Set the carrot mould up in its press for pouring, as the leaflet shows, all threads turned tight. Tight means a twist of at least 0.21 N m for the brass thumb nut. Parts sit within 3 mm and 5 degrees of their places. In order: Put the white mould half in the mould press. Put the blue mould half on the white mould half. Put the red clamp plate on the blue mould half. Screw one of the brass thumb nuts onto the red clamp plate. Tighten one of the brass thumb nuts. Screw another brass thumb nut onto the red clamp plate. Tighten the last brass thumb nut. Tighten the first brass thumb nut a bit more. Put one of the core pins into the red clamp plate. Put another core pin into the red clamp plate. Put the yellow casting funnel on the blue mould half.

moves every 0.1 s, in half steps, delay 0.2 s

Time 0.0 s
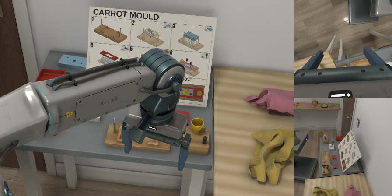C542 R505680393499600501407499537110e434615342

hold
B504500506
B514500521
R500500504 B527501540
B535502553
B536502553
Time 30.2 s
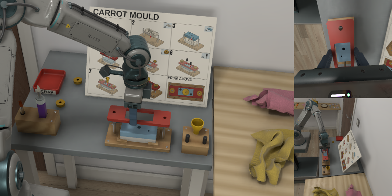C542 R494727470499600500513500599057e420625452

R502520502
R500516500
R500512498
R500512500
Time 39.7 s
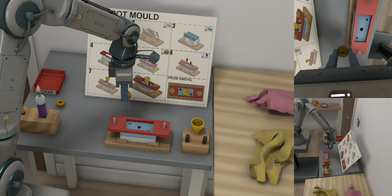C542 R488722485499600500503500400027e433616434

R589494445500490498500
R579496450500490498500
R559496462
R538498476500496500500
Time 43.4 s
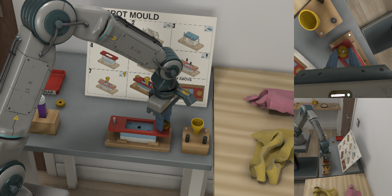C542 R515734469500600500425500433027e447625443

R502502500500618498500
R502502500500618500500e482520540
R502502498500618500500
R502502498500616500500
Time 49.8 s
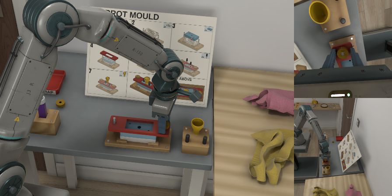C542 R516734468501600501477501403039e450624439

hold
hold
hold
R500500498500546502500
R500500498500592502500e483508530
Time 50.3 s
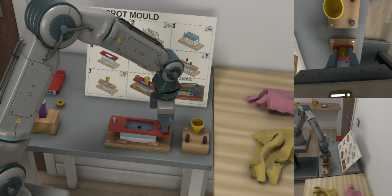C542 R516734468501600501496501400027e452623436

R500500498500612500500
R500500498500614500500
R500500498500612500500
R500498498500612500500
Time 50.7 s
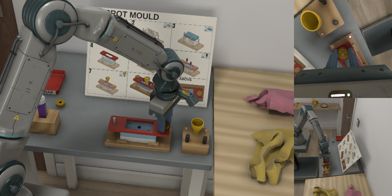C542 R516734468500600500429500430027e448625442

R500498498500612500500e477516536
R498498498500612500500
R500498496500614500500
R498498496500614500500e479522536
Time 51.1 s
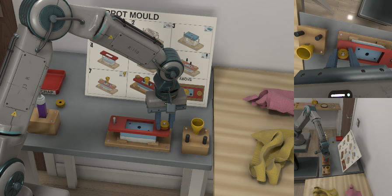C542 R516735467500600499400500495027e445627448

R498498498500612500500
R498498498500612500500
R498498498500612500500
R498498498498612500500e480530538
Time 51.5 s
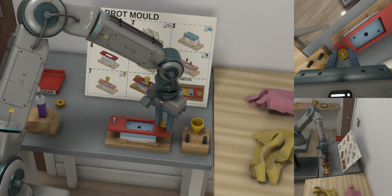C542 R516735467499600499430499571027e441632455

R498498498498612500500
R498498498498612500500
R498498500500612500500e483534536
R498498500500614500500
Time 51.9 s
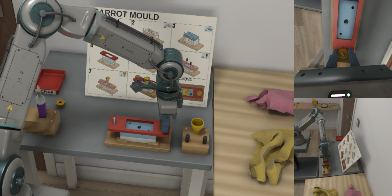C542 R516735468498600500505500600027e438638463

R498498500498614500500
R498498500500612500500e485536530
R498498500500612500500
R500498500500612500500
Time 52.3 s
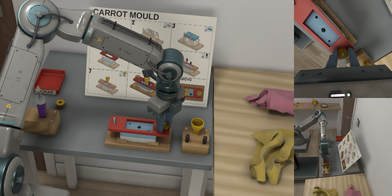C542 R516735468498600501578501562027e435645470

R500498500500612500500e489536527
R500498500500612500500
R500498500500612500500
R500498500500612500500e492538521
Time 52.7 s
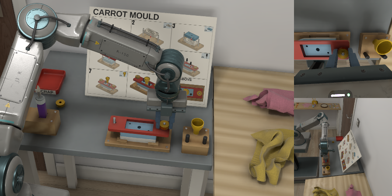C542 R517735468498600502599502484027e433653475

R500498500500614500500
R500498500498614500500e494538519
R500498498498612500500
R500496498500604500500e495534515
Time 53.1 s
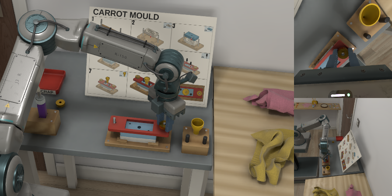C542 R517735467500600502545502411027e431662481

R500496500500566498500
hold
R500496500500504500500
hold
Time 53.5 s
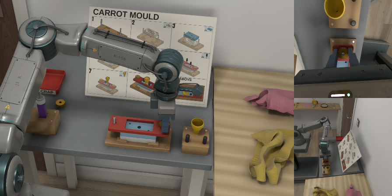C542 R517735467501600501497501400027e430667483

hold
R500496500500500500512
hold
hold
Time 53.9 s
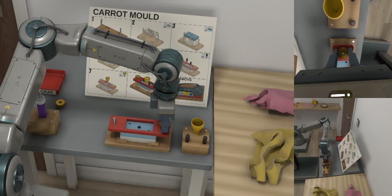C542 R517735467501600501496501400035e430667483

hold
R500502500500492500500
R500502498500452500500
R498500498500410500500e503472488
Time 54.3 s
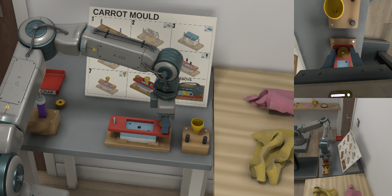C542 R517735467501600501498501400039e430667483

R498498498500392500500
R498500500498388500500e506466483
R498500500498386500500
R498500500500386502500e508466481
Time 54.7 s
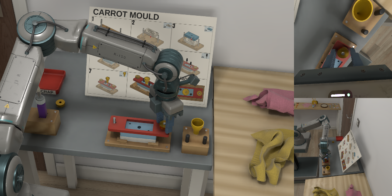C542 R517735467500600502557502418039e430662481

R500498500500386502500
R500500500500386500500e510466479
R500500500500386500500
R500500500500386500500e510466475
